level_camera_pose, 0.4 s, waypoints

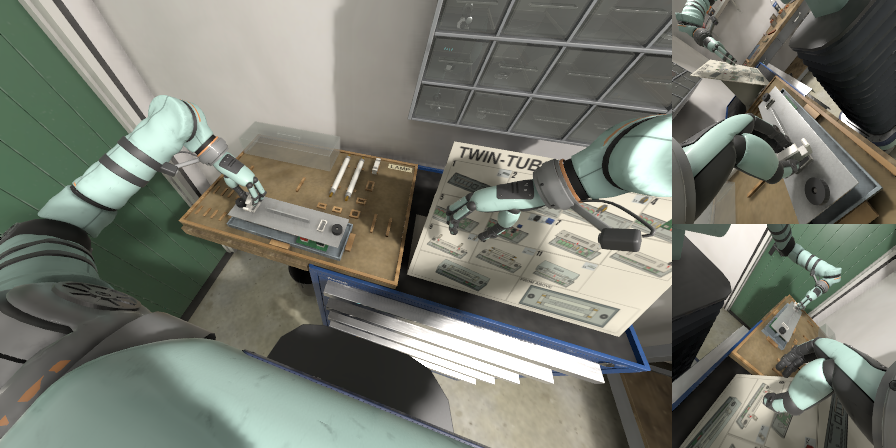R 227 323 217, 0 100 0, -92 0 40, 32, tips 12 17 104, 20 62 105, 5 62 105. L -211 403 368, -1 100 4, -95 -2 30, 9, tips 13 -29 104, 20 -51 105, 5 -51 105. Base. Head 18 52. Camera 1467, -1 81 59, 100 1 0
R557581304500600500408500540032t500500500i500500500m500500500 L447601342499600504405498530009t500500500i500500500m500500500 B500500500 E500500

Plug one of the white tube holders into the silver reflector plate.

R557581304500600500408500540033m500499500 L447601342499600504405497530000t501488496i499506498m500505498
